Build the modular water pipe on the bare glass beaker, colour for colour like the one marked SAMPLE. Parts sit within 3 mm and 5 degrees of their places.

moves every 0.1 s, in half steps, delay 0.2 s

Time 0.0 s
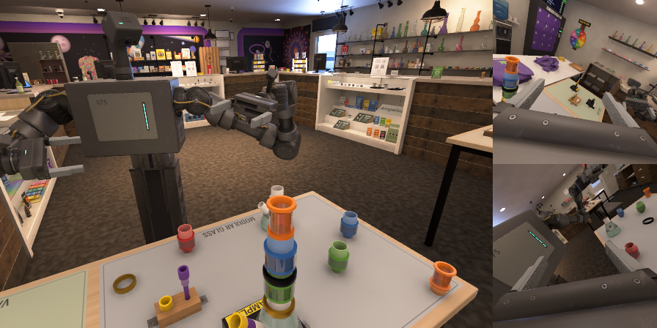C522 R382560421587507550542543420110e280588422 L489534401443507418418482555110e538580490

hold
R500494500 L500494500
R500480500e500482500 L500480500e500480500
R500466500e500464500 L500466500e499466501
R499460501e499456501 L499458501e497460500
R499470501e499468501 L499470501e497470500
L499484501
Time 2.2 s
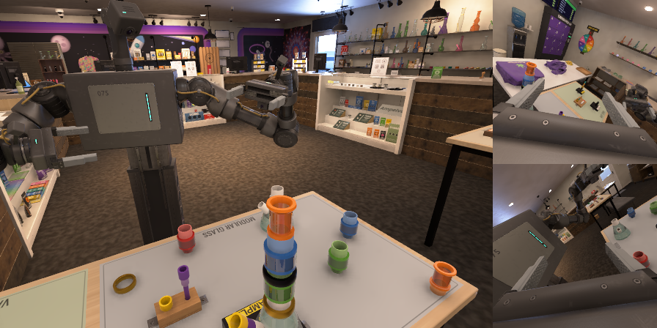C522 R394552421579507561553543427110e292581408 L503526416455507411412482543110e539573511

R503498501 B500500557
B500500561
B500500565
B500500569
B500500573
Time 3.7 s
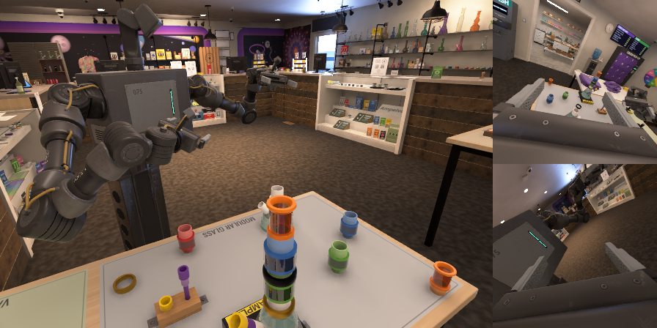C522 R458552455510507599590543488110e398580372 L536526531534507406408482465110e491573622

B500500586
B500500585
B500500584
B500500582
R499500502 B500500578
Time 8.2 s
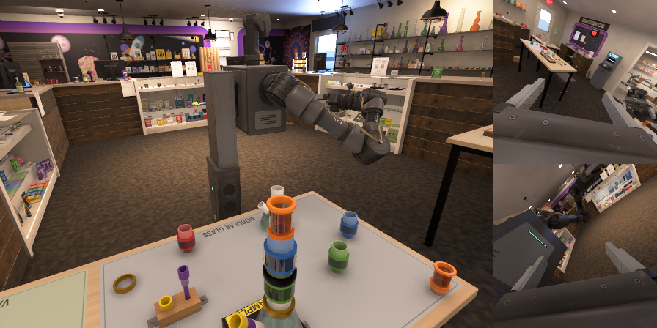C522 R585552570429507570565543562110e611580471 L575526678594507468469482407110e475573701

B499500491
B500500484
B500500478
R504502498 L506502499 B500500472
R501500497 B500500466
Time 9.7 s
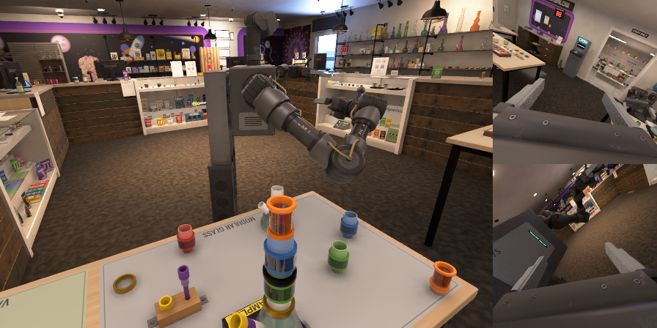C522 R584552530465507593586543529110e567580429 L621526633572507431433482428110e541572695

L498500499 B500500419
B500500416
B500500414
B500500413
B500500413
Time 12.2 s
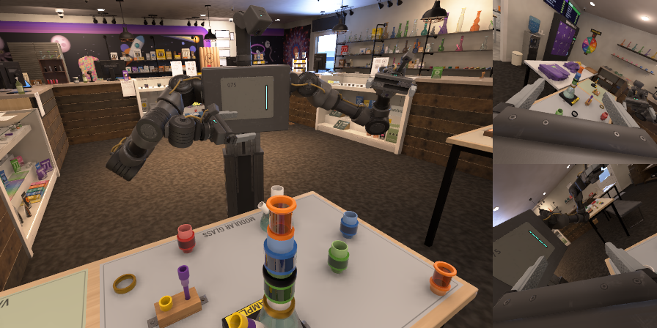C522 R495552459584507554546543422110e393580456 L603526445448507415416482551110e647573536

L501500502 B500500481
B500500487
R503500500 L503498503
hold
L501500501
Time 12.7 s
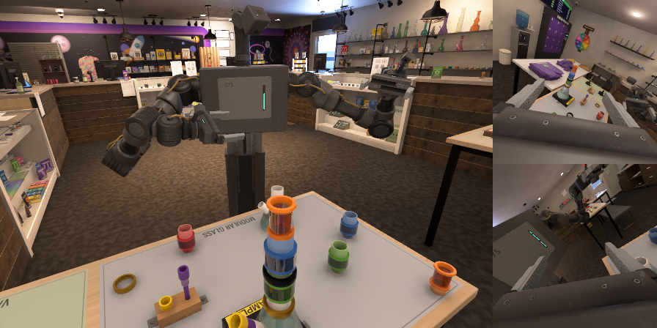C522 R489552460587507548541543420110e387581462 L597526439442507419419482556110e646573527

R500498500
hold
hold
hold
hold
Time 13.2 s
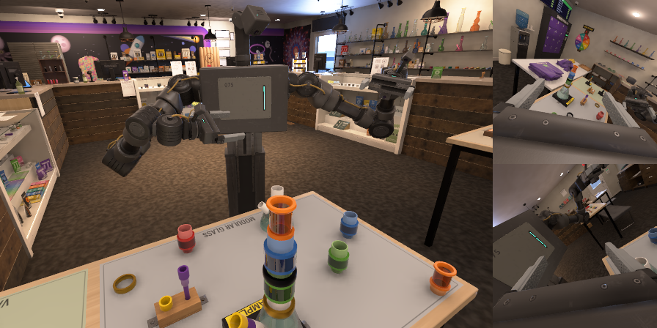C522 R490552460587507549541543420110e388580462 L597526439442507418419482556110e646573527

E497500
E480500
E450500
E415499
E387499
E373499
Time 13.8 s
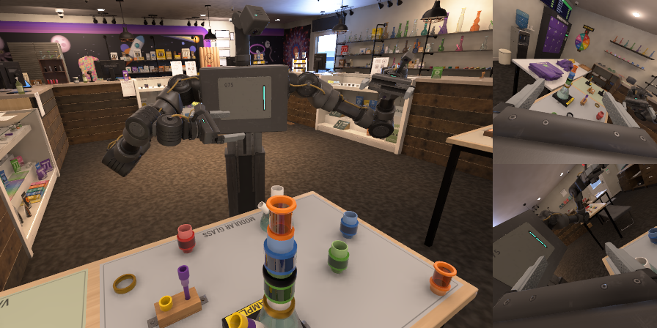C522 R490552460587507549541543420110e388580462 L597526439443507418419482556110e646573527

E376499
E396499
E430499
hold
hold
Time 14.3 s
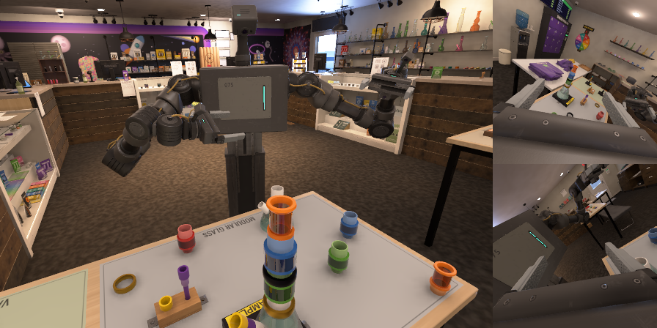C522 R490552460587507549541543420110e388580462 L597526439443507418419482556110e646573527

hold
hold
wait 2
R496506494500504502470
R488514488502508506500
R478526476504514512500
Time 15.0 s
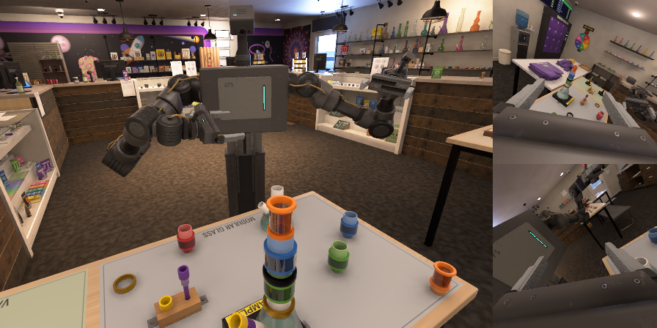C522 R490552459587507548541543419110e387580462 L597526439442507418419482556110e646573527

R468536464506520518500
R460548454506526522500
R456552450506530524500
R454554448506532524500
R454554446506532524500
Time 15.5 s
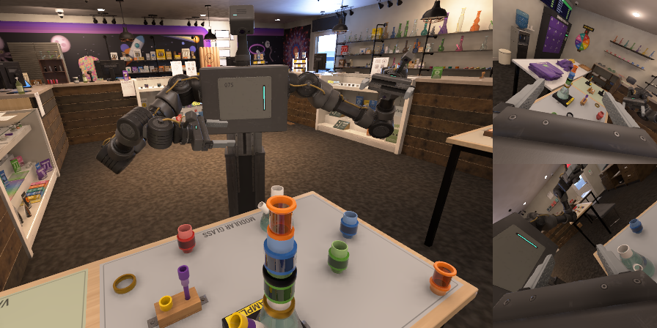C522 R483561451592517534522550416080e378578467 L597526439442507419419482556110e646573527

R454556446508530524500
R454556446508530526500
R452556448506532526500
R452554448506532526500
R452554450506530526500
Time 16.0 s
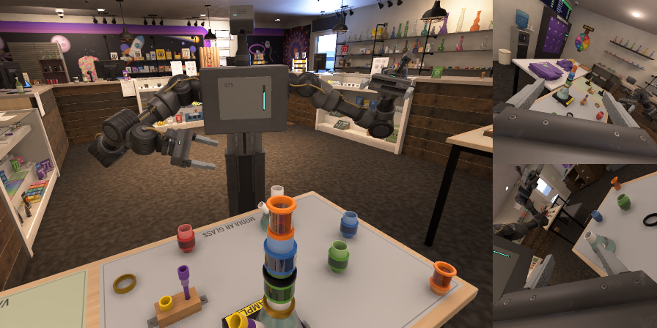C522 R470576436592538508484557419080e369574473 L597526439442507418419482556110e646573527

R450554448508530526500
R450554448508532524500
R450554448506532524500
R450554450506530526500e488480500
R448554450506530526500e488474496
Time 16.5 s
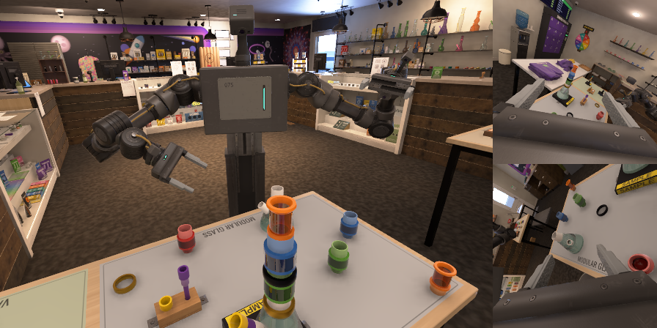C522 R458590423582557488452555431080e365571476 L597526439443507418419482556110e646573527

R448552450506532526500
R448554452508532526500
R448554452508532524500
R446554450506530524500e506488484
R444554451506530526500e506480480
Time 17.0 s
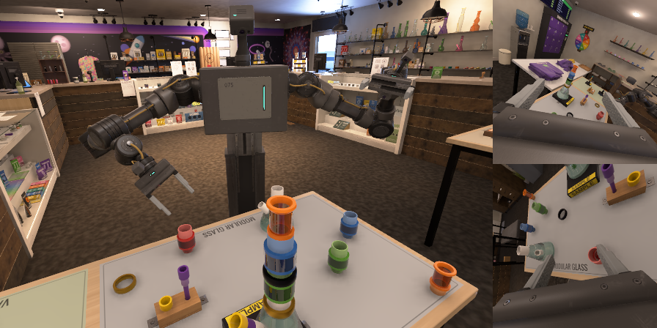C522 R447602412564572474427546449080e364567474 L597526439443507418419482556110e646573527

R444552451506532526500
R448550454506532526500
R446552454508532526500e520484470
R446550452508530526500e522482466
R444550451506530526500
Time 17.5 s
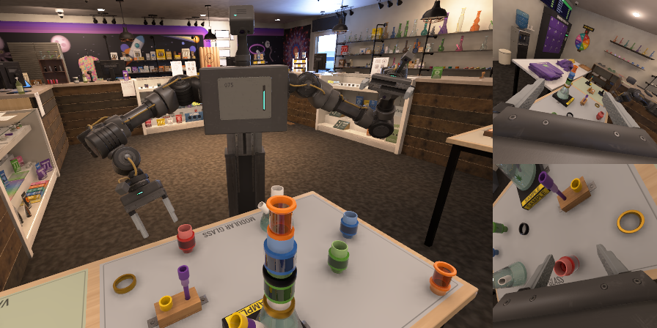C522 R433615400538585464408530473080e368564468 L597526439443507418419482556110e646573527

R446552454506530526500
R446550456506532524500
R450546460506530524500
R456542464506526522500
R468530474504518516500
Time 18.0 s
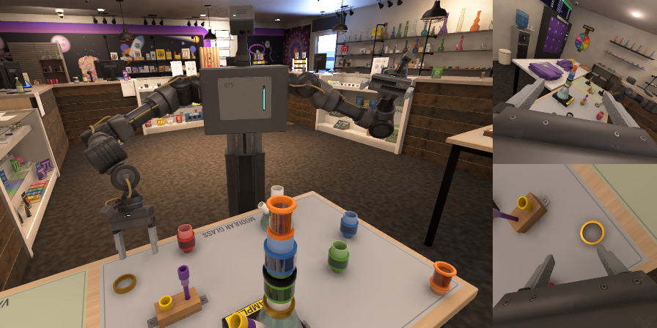C522 R419628388509593464401510501080e376563460 L597526439443507418419482556110e646573527

R480520484502512510500
R490508494
R498502498500502502500
hold
hold
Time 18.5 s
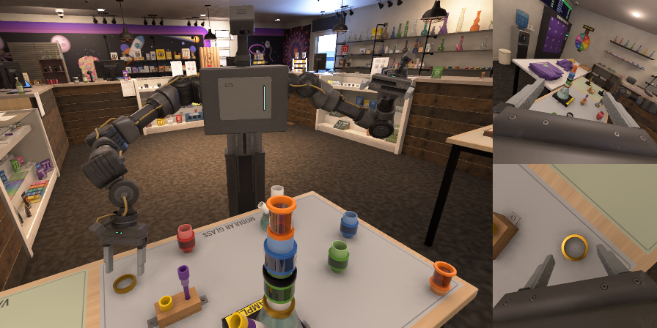C522 R413634383496594466401500513080e381564456 L597526439443507418419482556110e646573527

hold
hold
hold
R500514496500500500493
R500528490
R498536486
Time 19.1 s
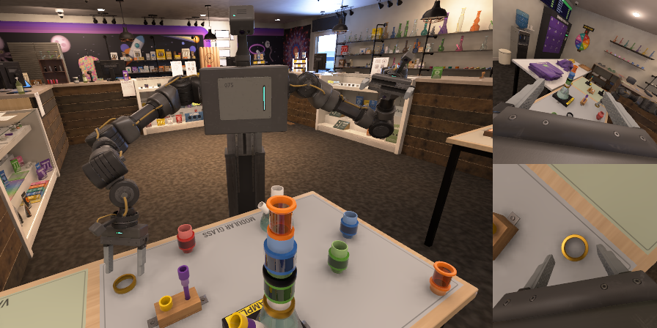C522 R413634383495594466401500513080e382564456 L597526439442507418419482556110e646573527

R498534486
R500522492
hold
hold
hold
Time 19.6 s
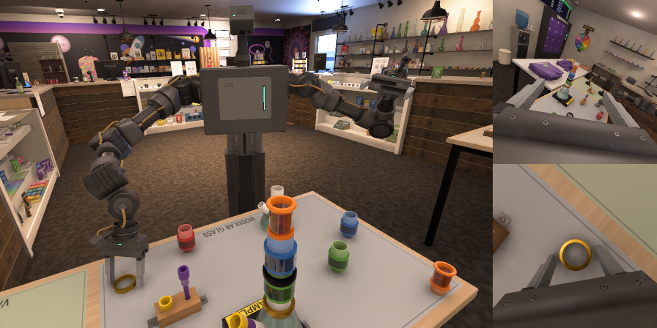C522 R413641380495594466401500513073e384567455 L597526439443507418419482556110e646573527

hold
R498500500500500500476
hold
R500500500
hold
hold
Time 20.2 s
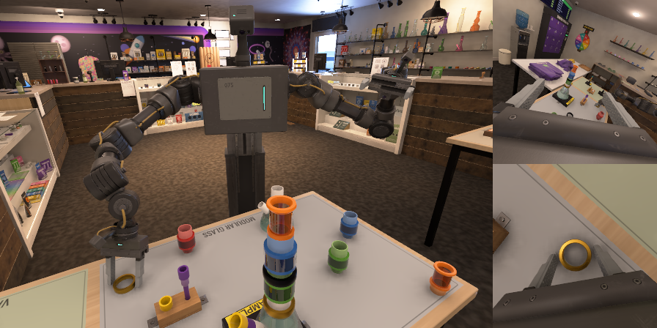C522 R413641380495594466401500513057e384567455 L597526439442507418419482556110e646573527

hold
hold
R500500500500500500490
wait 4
R500486500500498500500
R502468500500496500500
R508438504500492500500
R522416512500486500500e484454492
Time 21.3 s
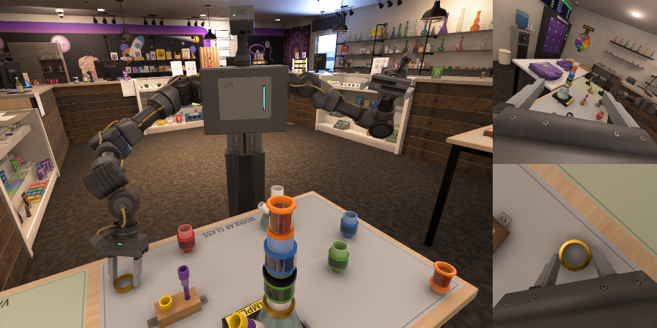C522 R413638380496594466401500512057e384565455 L597526439442507418419482556110e646573527

R544406526500480500500e482436488
R566418543502474500500e486426484
R587438555502470500500e492432484
R597460563502470500500e506440480
R605472567502468500500e516442476
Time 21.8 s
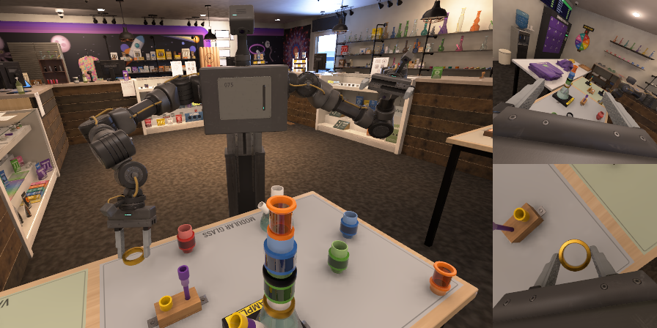C522 R425619387502594465400500494057e380551452 L597526439443507418419482556110e646573527

R605478567502468500500e526440472
R607478569502468498500e534436470
R607478569502468498500e548434468
R607478569502468500500e558438465
R605478567500468500500e562460467
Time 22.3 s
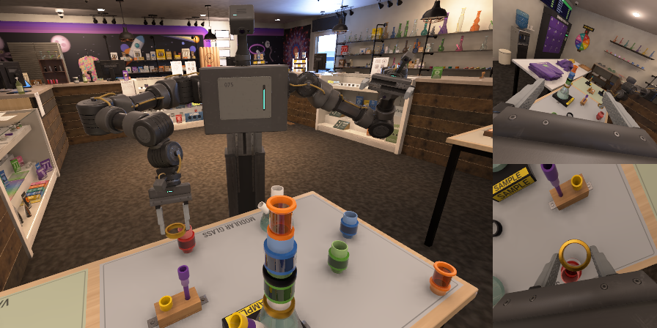C522 R452613404511594467406500467057e388536445 L597526439442507419419482556110e646573527

R605478569500468500500e570474469
R603474567502468500500e576460473
R603478567502468500500e582458475
R603476567500470500500
R603478569500470500500
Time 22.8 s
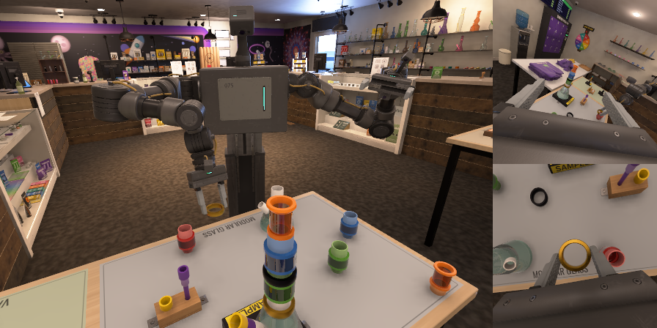C522 R478607421520594472418500442057e406526438 L597526439443507418419482556110e647573527

R603478567500468500500
R603478567502468498500
R601476567500470498500
R597478565500472500500
R587480559500474500500
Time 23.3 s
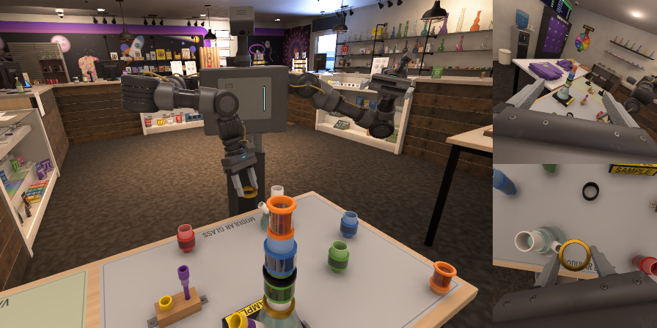C522 R506601439527594478438500421057e430521435 L597526439443507418419482556110e647573527

R566486543500480500500
R540490526500486500500
R518494512
hold
hold
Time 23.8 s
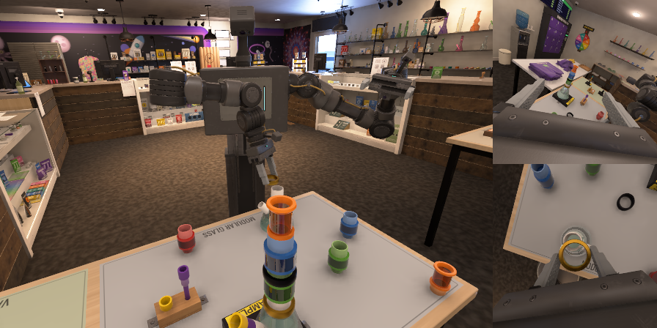C522 R518598447529594482449499414057e445519436 L597526439443507418419482556110e647573527

hold
hold
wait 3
R500500500
R506502496
R518504488
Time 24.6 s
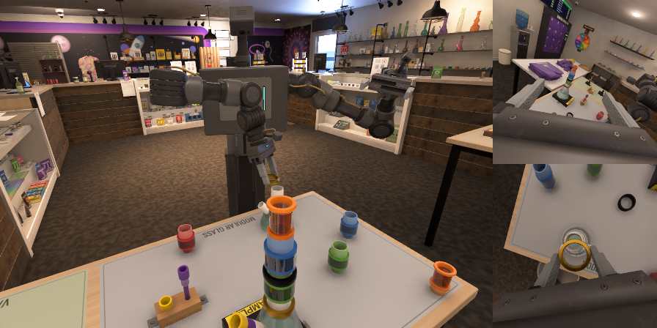C522 R518598447529594482449499414057e445519436 L597526439442507418419482556110e647573527

R526510484
R524522486
R516532490
R508536496500500498500
R500536500
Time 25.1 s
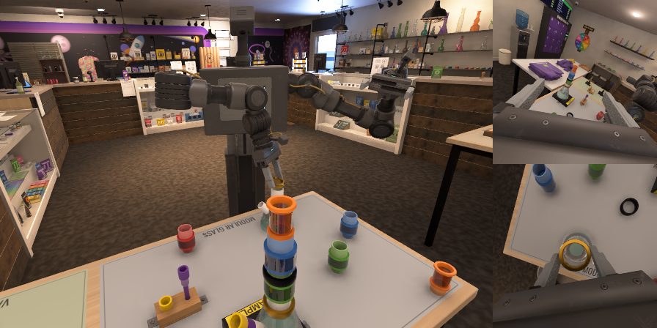C522 R523603444529594482449499414057e448523436 L597526439443507418419482556110e647573527

R498538500e502526498
R498536500e502522498
R500530500
R500522502
hold
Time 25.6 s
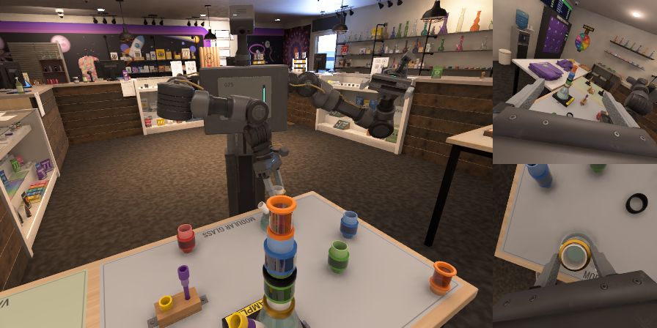C522 R523612444530594482449500414057e448529436 L597526439442507418419482556110e646573527

hold
hold
hold
R498504500500500500523
hold
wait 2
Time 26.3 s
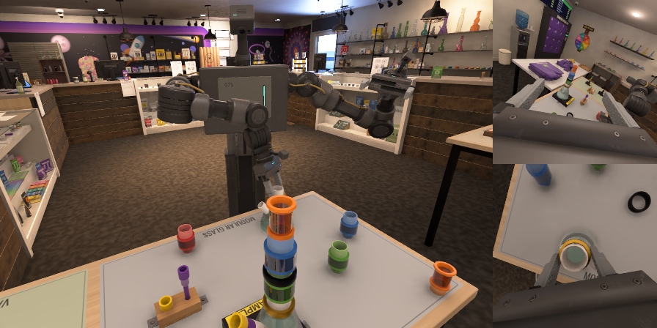C522 R523613444530594482449500414072e448530435 L597526439442507418419482556110e646573527

R500498500
hold
hold
hold
R492492504 L494510494504498498468
R478482510500502500500 L488524488508496496500
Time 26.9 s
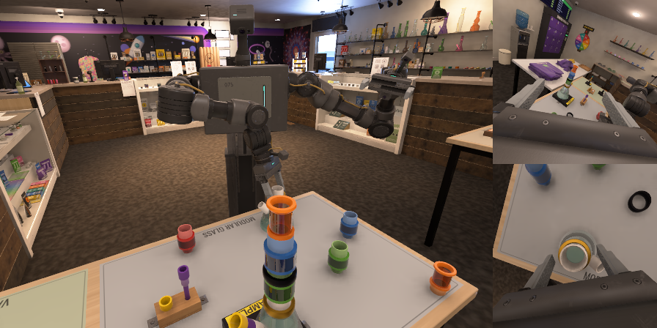C522 R523613444530594482449500414080e448531435 L597526439443507418419482556110e646573527

R454466514500508500500 L478548476516494492500
R432454509500514500468 L470568464522492488500
R418456481500520500500 L462584456528490486500
R412468449500524500500 L458594452532488484500
R419486419500528500500 L458600450534486484500e512448446
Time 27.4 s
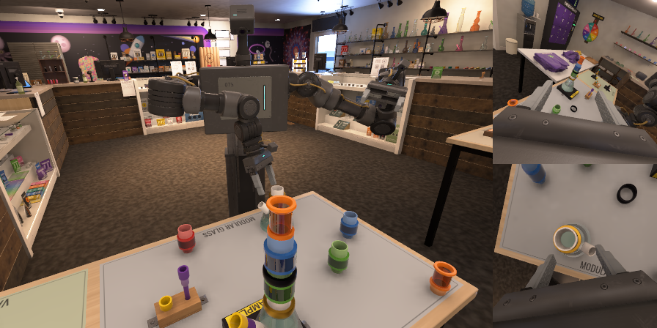C522 R511604445528594479442500419061e439524435 L591539432448523418415480548078e649567525

R429500403500528500500 L460602448534486484500e495466416
R435506393500530502500 L460604448534486484500e481478398
R437508393500528500500 L460602450534488482500e473476392
R439506397500528500500 L460598454534488482500e467474392
R437506397500528500500 L458598456534488482500e457472390
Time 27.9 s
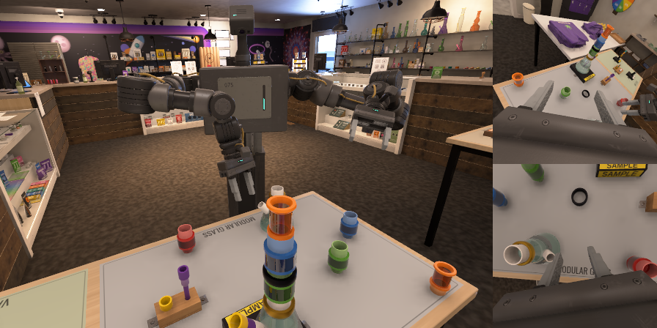C522 R493604422522594473424500435048e419523435 L581565419462553424407481532078e647559505

R439506397498528500500 L456598456534486484500e449474392
R439508395498528500500 L458600456534486484500e443470395
R439508395498528500500 L460600456534488482500e435468397
R439506395500528500500 L460598456534488482500e429466401
R439506397500530500500 L460598458534488484500e419466405
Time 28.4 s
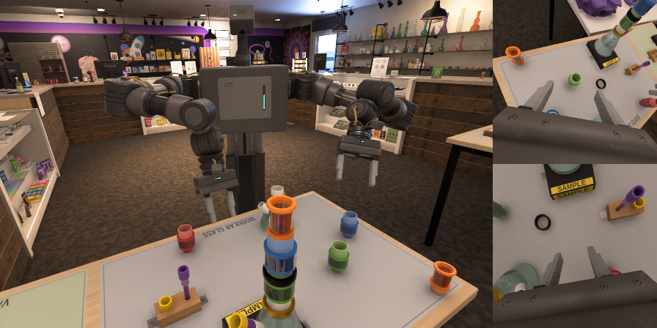C522 R476606393515594468409500458048e412525436 L570592406481579442402488515078e634552479

R437506397498530500500 L460596458534486484500e413464409
R441506403498526500500 L462590462532488484500e409466417
R449506414498524500500 L466578466528490486500e409474429
R463504436498518500500 L476556476520492490500e426482449
R478502460498512500500 L486534486512494494500e452488470
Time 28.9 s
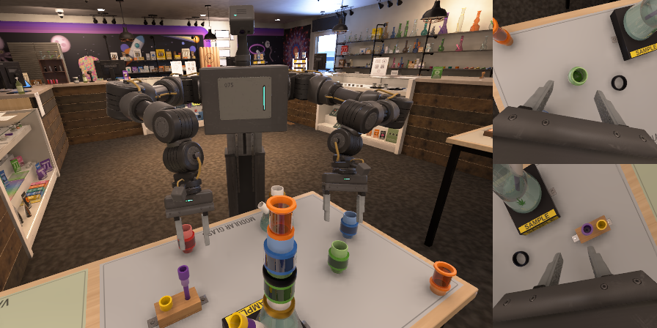C522 R462607371508594466402500478048e415527436 L561612397496593463400497504078e613544457

R492498482 L494514496
L498504500
L500500502500500500500
hold
hold
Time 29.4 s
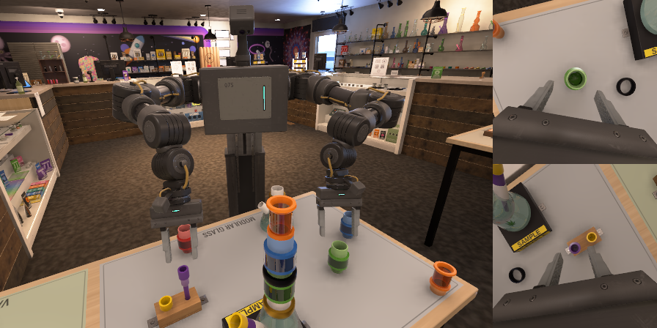C522 R460607365506593465401500484048e418528435 L560617395500595468400500501078e607542453

hold
hold
L500510496500500500491
L500524492e492500496
L498542486e488512496
L498554480
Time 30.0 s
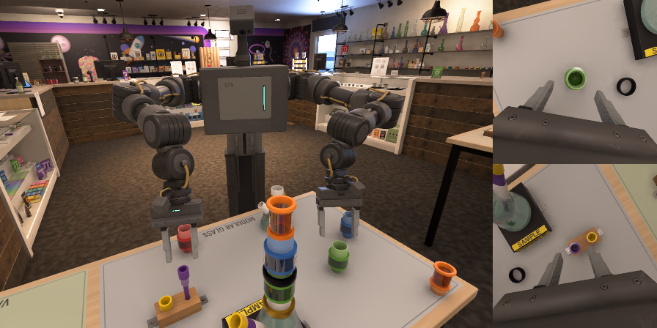C522 R460607365506593465401500484048e418528435 L559618394500595468400500501070e606543453

L498562480
L500560480
L500550484
L498534488
L500516494
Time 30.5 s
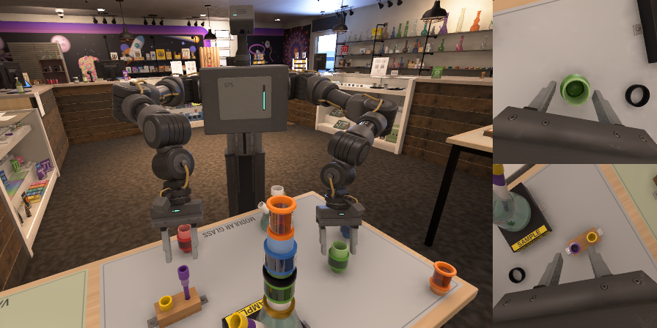C522 R460607365506593465401500484048e418528435 L559633389500595468400500501069e601550452

hold
hold
hold
hold
L500500500500500500476
hold
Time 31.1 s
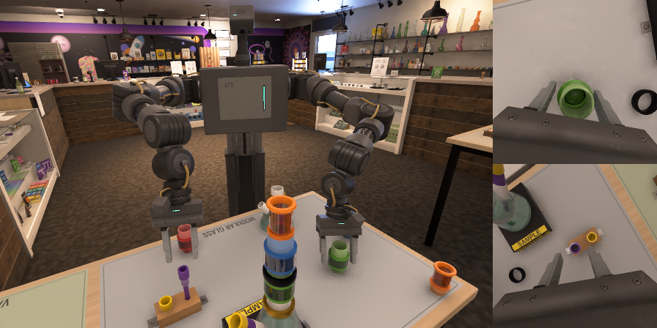C522 R460607365506593465401500484048e418528435 L559635388500595468400500501069e600551452

hold
hold
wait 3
L498500502500500500490
hold
hold
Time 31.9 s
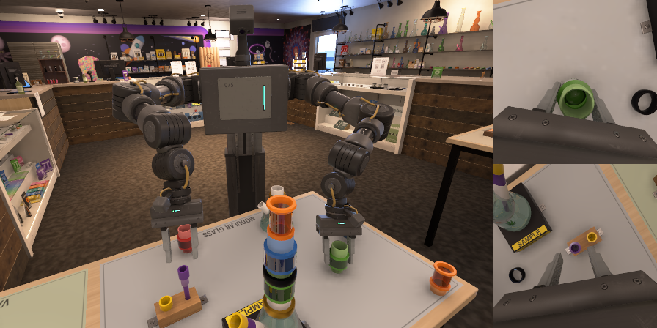C522 R460607365506593465401500484048e418528435 L559635388500595468400500501053e600551452

L500500500
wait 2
L500488500500502500500
L498472502500506500500
L494448510500512500500
L488430524500520500500
L478428548500530500500
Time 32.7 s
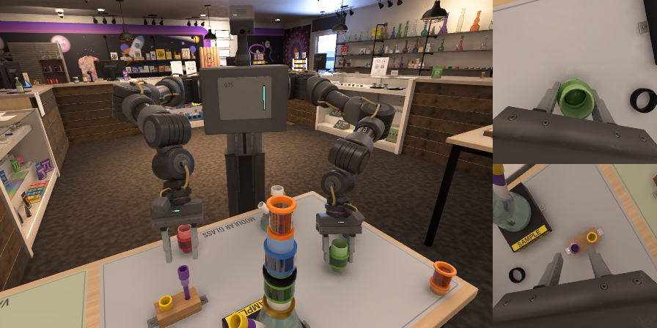C522 R460607365506593465401500484048e418528435 L559632389499595468400500504053e602549452

L469436566500536500500
L463446578500538500500
L461452580502538500500e528456510
L461456584502538500500e524448508
L461456584502540500500e516444506
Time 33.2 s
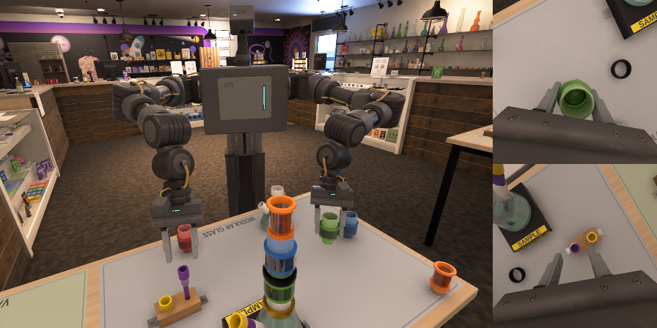C522 R460607365506593465401500484048e418528435 L552616402490594469405500531053e610540455

L461458584502540500500e512448504
Re500502500 L461456584502540500500e508454504
Re500504498 L461458584502538500500e504466504
L459456584502540500500e498470500
L461458584500540500500e498464500
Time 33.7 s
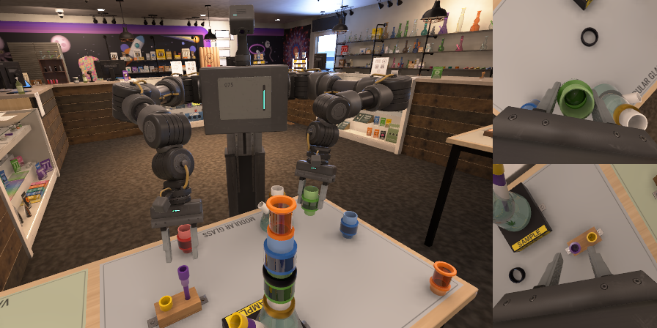C522 R460607365506593465401500483048e418528435 L542604425480595475422500563053e613528456

L461456584500538500500e490446498
L463460578502534500500e486448496
L467464570502532500500e484456496
L476474552502524500500e488474496
L486484532502516500500e492484498
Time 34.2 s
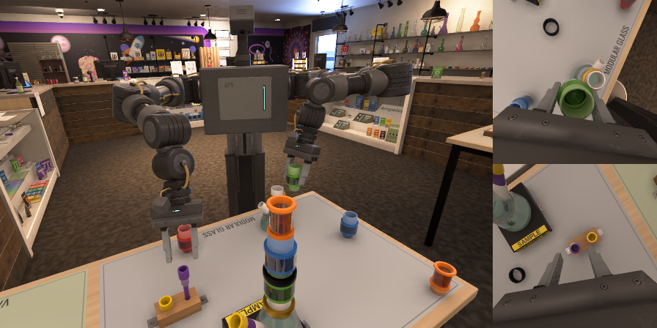C522 R460607365506593465401500484048e418528435 L533594445473595482445501584053e611517456

L492492514e496494498
Le500494500
hold
hold
hold
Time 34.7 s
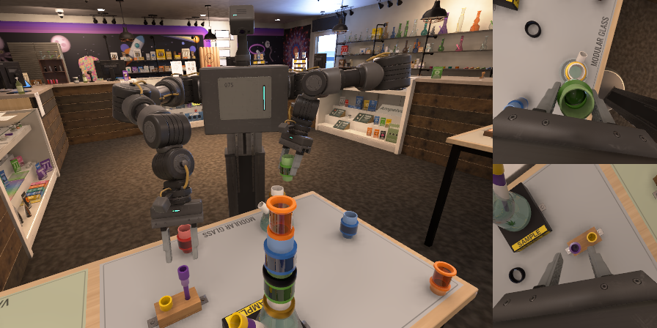C522 R460607365506593465401500484048e418529435 L531592449472595485451500587053e609515455

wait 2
L490500496
L478502490
L462504482
L452506476
L462516480
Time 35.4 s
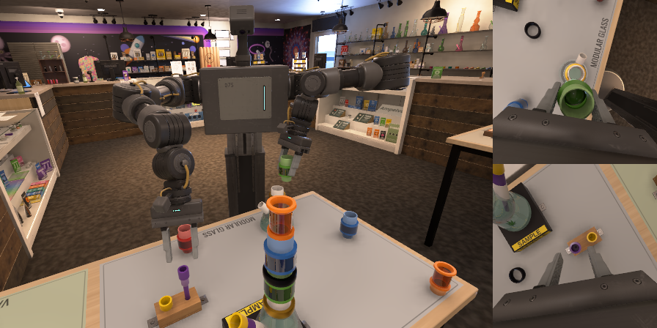C522 R460607365506593465401500484048e417528435 L528592447472595485451500587053e605515453

L478524488498500502500
L494534496
L500538500
L500536502
L500530500
